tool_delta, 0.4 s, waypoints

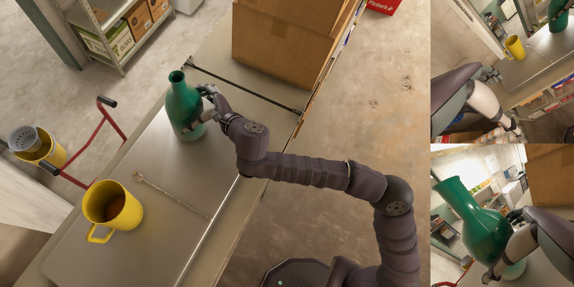R -103 707 438, -84 50 20, 23 0 97, 114, tips 15 -29 135, 21 116 136, 4 117 136, -13 117 132, -28 114 116. L -20 536 -164, 0 100 0, 86 0 -51, 114, tips 15 24 137, 21 -109 141, 4 -109 140, -13 -110 136, -28 -111 118. Camera 2123, -4 91 42, 100 4 0

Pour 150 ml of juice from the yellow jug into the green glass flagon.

R507500515500500500500t500498498i500501500m500500500r500500499l500503498 L500500500
